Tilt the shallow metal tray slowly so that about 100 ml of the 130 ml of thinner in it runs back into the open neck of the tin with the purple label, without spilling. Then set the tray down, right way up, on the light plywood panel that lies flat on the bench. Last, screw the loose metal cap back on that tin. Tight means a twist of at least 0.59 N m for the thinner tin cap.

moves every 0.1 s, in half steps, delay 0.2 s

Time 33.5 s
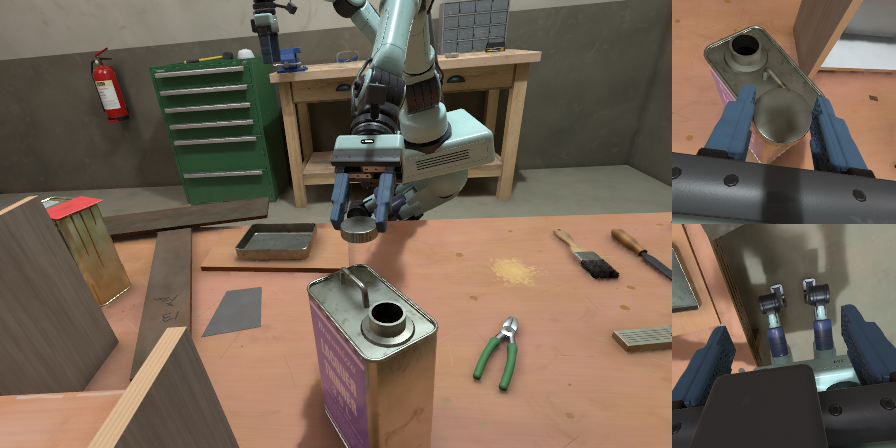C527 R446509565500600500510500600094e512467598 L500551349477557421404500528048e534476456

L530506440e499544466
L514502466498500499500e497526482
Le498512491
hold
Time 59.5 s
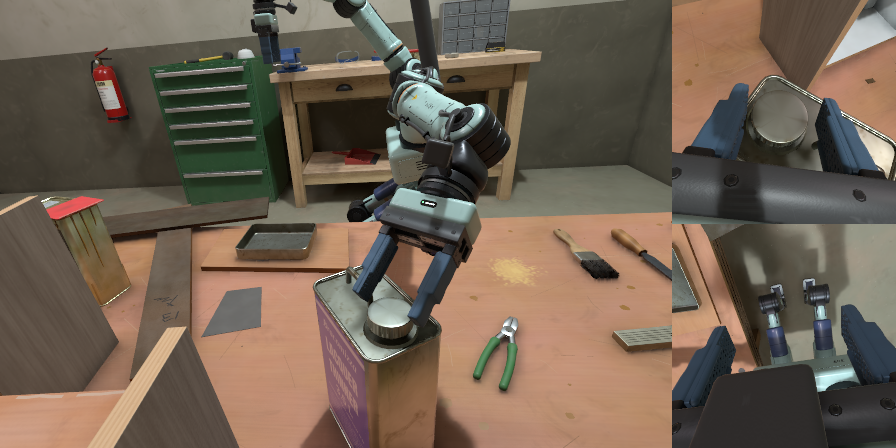C527 R446509565500600500510500600094e511467598 L505559323445556438425500566059e533525434

L518432582500500500535
L516444596
L515454600
L514466583
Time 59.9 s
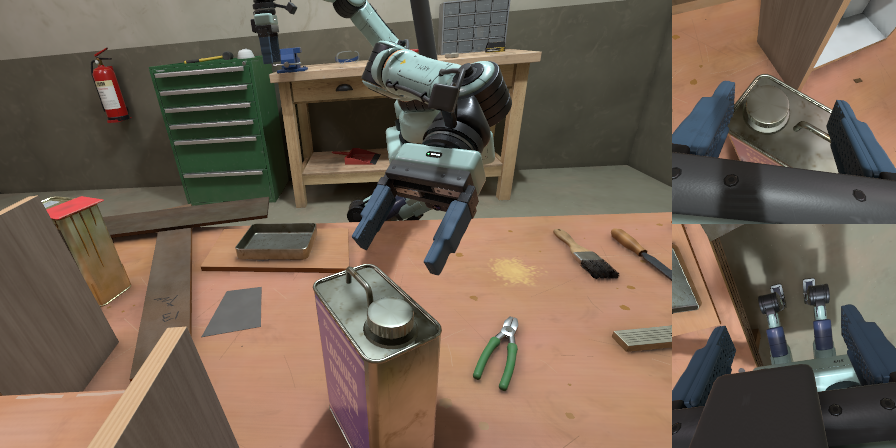C527 R446509565500600500510500600094e511467598 L508548332445556438425500566093e522512439

L510476561
L507488535
hold
hold
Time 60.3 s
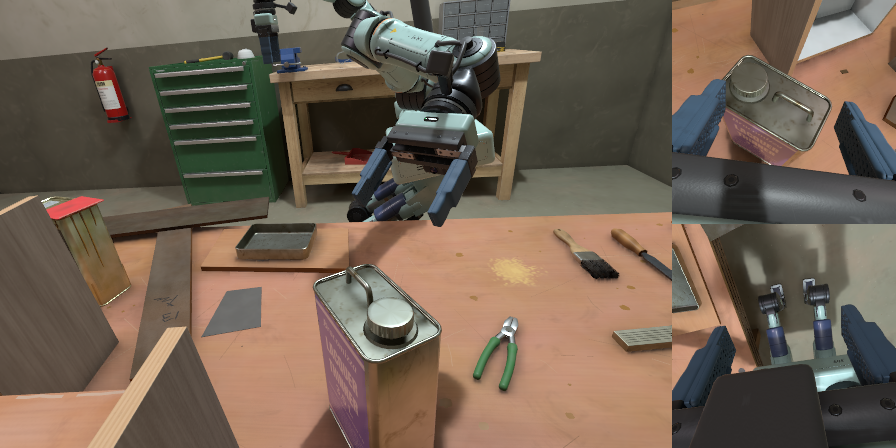C527 R446509565500600500510500600094e511467597 L510542345445556438425500566094e514498449

hold
L500500500
hold
hold
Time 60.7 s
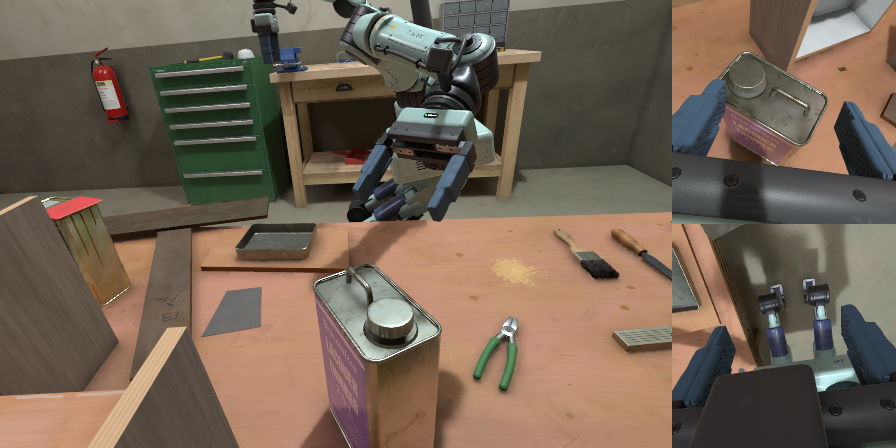C527 R446509565500600500510500600094e511467598 L510542346445556438425500566094e513497451

hold
hold
hold
hold
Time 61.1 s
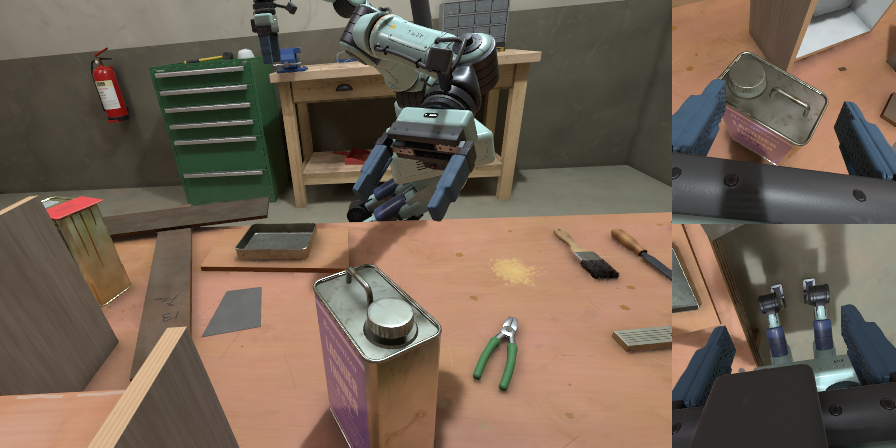C527 R446509565500600500510500600094e511467598 L510542346445556438425500566094e513497451

hold
hold
hold
hold
